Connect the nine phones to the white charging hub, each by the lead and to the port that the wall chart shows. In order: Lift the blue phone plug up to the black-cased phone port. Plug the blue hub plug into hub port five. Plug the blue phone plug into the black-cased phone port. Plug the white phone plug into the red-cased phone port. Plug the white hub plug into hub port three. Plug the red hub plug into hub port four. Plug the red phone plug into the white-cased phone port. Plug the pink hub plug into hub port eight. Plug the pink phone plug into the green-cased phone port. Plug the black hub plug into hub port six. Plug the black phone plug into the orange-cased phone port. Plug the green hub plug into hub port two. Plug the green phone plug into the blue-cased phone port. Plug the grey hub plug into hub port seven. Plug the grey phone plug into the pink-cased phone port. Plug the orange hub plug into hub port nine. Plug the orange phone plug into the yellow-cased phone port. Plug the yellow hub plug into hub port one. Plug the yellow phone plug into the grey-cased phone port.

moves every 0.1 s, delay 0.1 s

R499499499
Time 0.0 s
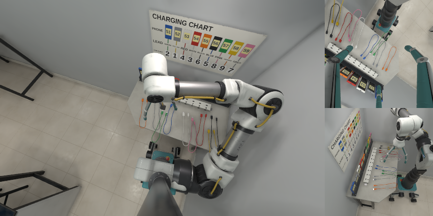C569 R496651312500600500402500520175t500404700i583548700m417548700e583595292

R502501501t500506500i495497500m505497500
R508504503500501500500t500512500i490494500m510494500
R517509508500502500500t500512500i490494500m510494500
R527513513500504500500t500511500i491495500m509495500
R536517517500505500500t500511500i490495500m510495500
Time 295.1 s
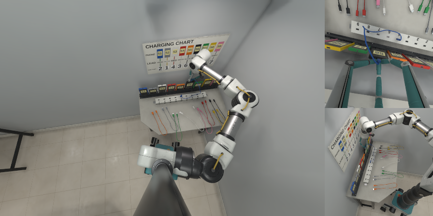C569 R564726405497600509401495514002t500488699i508506698m499500698e607646315

hold
R499499499
Ri490486495m509494496
hold
Rt500514495i488485493m511493495
R499500499t500515495i487484492m512493494
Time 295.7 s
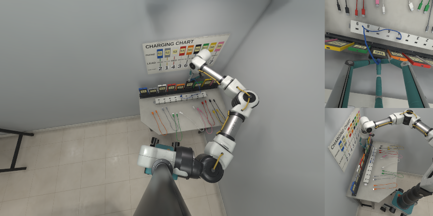C569 R564726405496599510401494515002t500488699i508506699m499500698e608646315

hold
R499501499
hold
R499502499
hold
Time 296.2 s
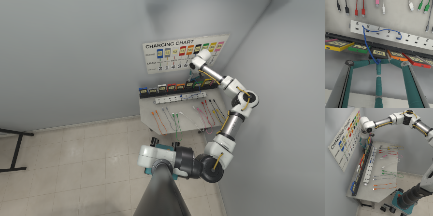C569 R564726405496599510401494515002t500488699i508505698m500500697e608646315

R499502499
hold
hold
R498503500498501499500t500516494i486483492m512492494
R498503501497502499500i486482492
R498504501497505499500
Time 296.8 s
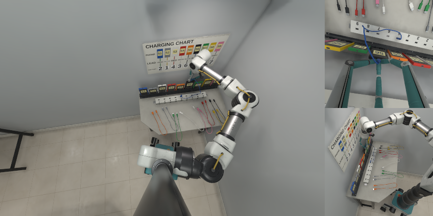C569 R564726405496599510401495516002t500488699i508505698m500500697e607647316

R498504501497506499500
R498504501497503499500
R498505501497500500500
R498505501498501500500
R499505501499503500500
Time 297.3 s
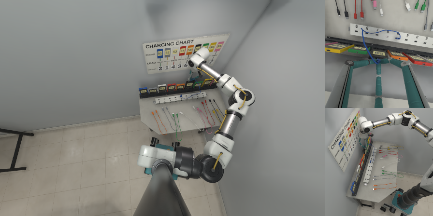C569 R564727406498600506402497520002t500487699i508505698m500499697e604647319

hold
R499505500500499500500t500517494m511493495
hold
hold
hold
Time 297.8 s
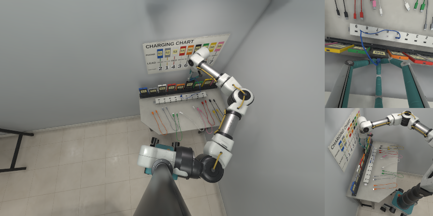C569 R564727407498600505402497521002t500487699i508505698m500499697e603647319

hold
R498503499
R498502499i486482492m510494496
R498500500
R498499500t500513495i489488494m507495496
Rt500504499i496495499m503498499
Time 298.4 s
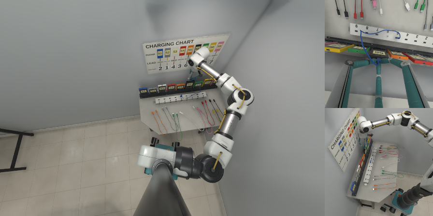C569 R564727407498600505402497521003t500487699i509505698m500499697e603647319

Rt500499500i500501500m499500500
Rt500499500i501500500m499501500
Rt500499500i501501500m498501500
Rt500498500i502500500m498501500
Rt500495500i505502500m494504500
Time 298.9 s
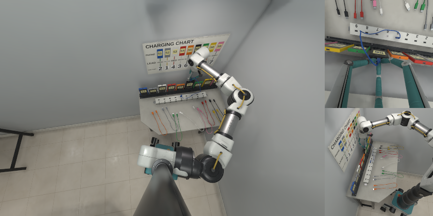C569 R563727406497600505402497521007t500485699i510506699m498500698e603647318

Rt500495500i505503500m488507501
Rm489507501
Rt500500501m493505501
Rt500502501m497502501
hold
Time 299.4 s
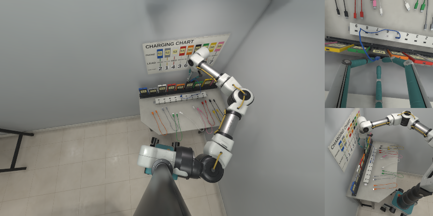C569 R563727406497600505402496521024t500480700i516509699m485508699e603647318

Rt500501500i500500501
hold
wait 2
R500498498501501502500
R501498498501503505500
R503498497501504508500
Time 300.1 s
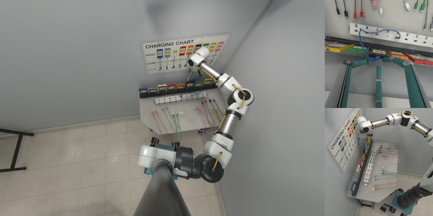C569 R563727406497600505402496521024t500482700i516509700m484509699e603647318

R503498497502505509500e514502491
R503498497502504509500
R503497497502504508500
R502498496501504508500
R502499496501505509500
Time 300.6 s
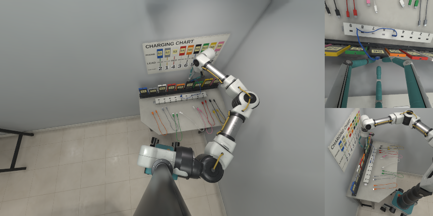C569 R564726406485599508405484527024t500481700i516509700m484509699e609647314

R502499495502505509500
R502498496502504508500
R501498496502503505500
R499498498
R498499499500501501500
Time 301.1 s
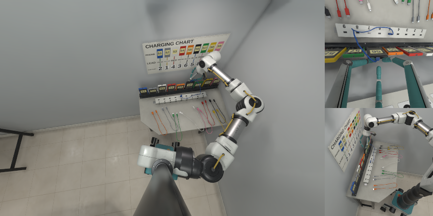C569 R565726405475596512410472532024t500481700i516509700m484509699e615650310

hold
hold
hold
hold
hold
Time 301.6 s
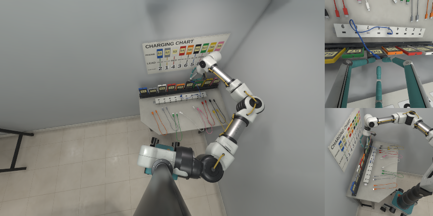C569 R564726405474596512410471533024t500481700i516509700m484509699e615650309

hold
hold
hold
hold
hold
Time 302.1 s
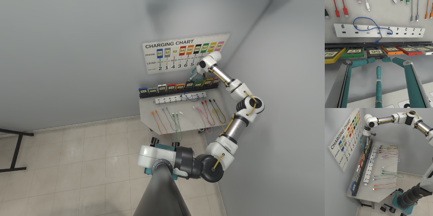C569 R564726405474596512410471533024t500481700i516509700m484509699e615650309

hold
hold
hold
hold
R499498498t500501500i499499500
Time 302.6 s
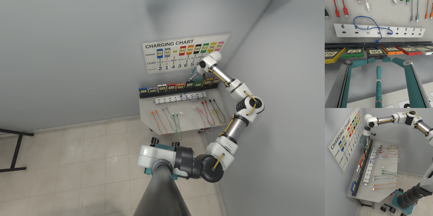C569 R564726405474596512410471533024t500481700i516509700m484509699e615650309

R499498492t500504499i496498499m503498499
R499497484t500513496i484491494m515492495
R500498472500499499500t500502499i497498499m502499499
R501499462499500497500t500509497i489493496m511494496
R501506455496500493500t500495502i507504503m494504503e517494482
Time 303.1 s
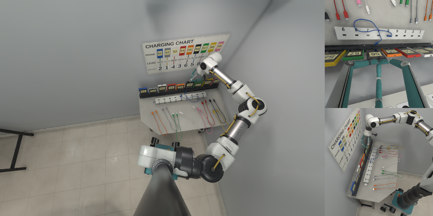C569 R565725400474596512410471533003t500490697i505503696m493504696e618650306

R499514453494501488500
R497522456492501484500
R496526460492501483500i503502501m498501501
R496530468493500486500
R497534475495500490500
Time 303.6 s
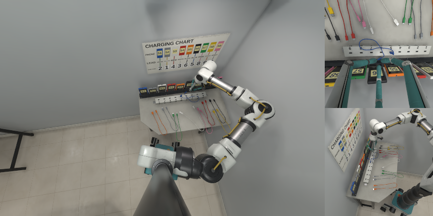C569 R566733380493600504407492536016t500485699i512507700m487508700e622648302

R498536483497500494500
R498535488
R498528493e501512499
R498520495e500508500
R499510497
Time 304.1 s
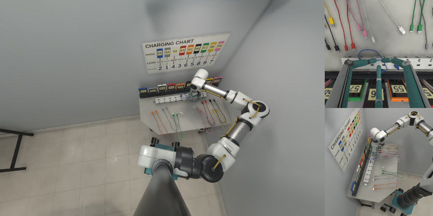C569 R566747373500600500407500536017t500485699i513507700m487508700e621653303

hold
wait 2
R498499499
hold
hold
R499501499500487500500
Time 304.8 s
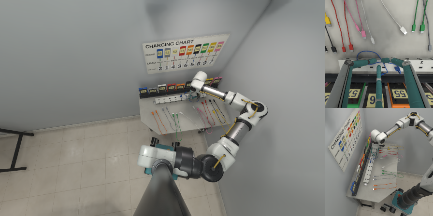C569 R566750373500600500407500536017t500485699i513507700m487508700e621654304

R500503497500474500500
R501506496500462500500
R501507496500457500500e502502498
R501508496500453500500e501501499
R501508496500451500500e501501499
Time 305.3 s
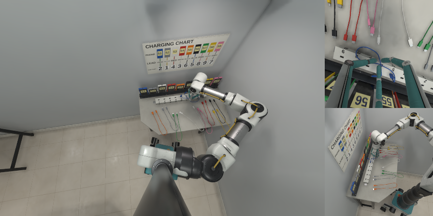C569 R566753372500600500400500492017t500485699i513507700m487508700e622655303

R501508495501449500500e502503498
R501509495501450500500e503504497
R501511495501457500500e502505498
R501513496500466500500
R500516498500479500500
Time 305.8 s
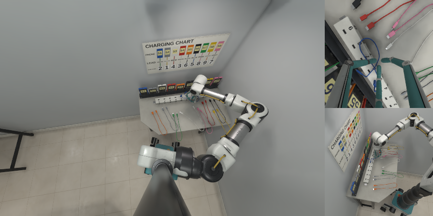C569 R567757370500600500430500429017t500485699i513507700m487508700e622655302

R500518499
R499516499
R499512499
R499506499
hold
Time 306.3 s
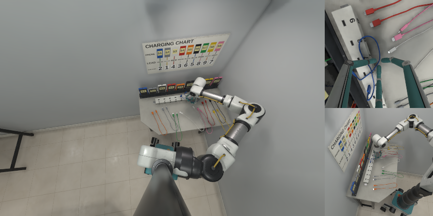C569 R568764370500600500440500420017t500485699i513507700m487508700e622659303

R499500499
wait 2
R498502499
R498505499t500502500i497499500m503498500
R498505499t500504500i495497500m505497500
Rt500504500
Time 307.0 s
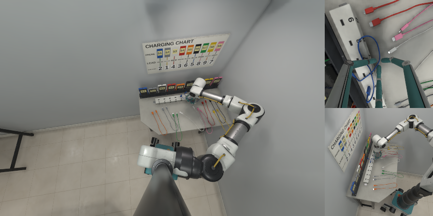C569 R567766370500600500439500420013t500487699i511507700m489507700e621660303

Rt500504501i495497500m505497500
Rt500504500i495497500m505497500
Rt500505500i495497500m505497500
Rt500506500i495497500m505497500
Ri494497499m506497499
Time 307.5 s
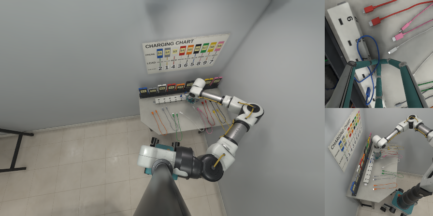C569 R567766370500600500439500420001t500492700i506503700m495503700e621660303

Rt500507499i493496499m506496499
Rt500504498i496497498m504497498
Rt500509496i490493495m510494495
Rt500513495i484490493m515491493
Rt500514495i483490493m516490493
hold
R499498499i484490492
R500495498
R501491497
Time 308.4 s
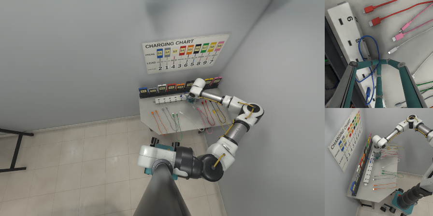C569 R567766370500600500439500420000t500495700i504503701m496503701e621660303

R502485495
R503482493
R503480491
R504480491
R504480490
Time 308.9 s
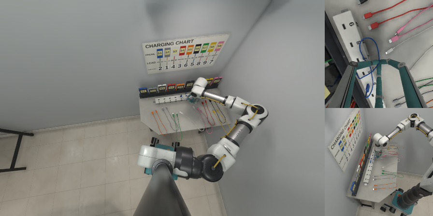C569 R569760368500600500439500420000t500495700i504503701m496503701e624658301

R505481489
R504483490e508489490
R503486492
R501491495
hold
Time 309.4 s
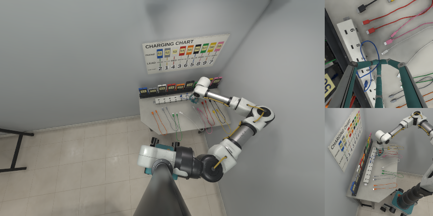C569 R571754365500600500439500420000t500495700i504503701m496503701e627654297

hold
R499498499
R499498499
hold
R500495499
R500490498
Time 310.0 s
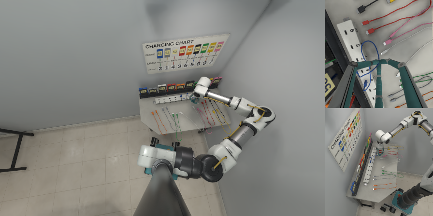C569 R571753364500600500439500420000t500495700i504503701m496503701e628654296

R501484497
R502482496
R504485494
R505491491
R506497489
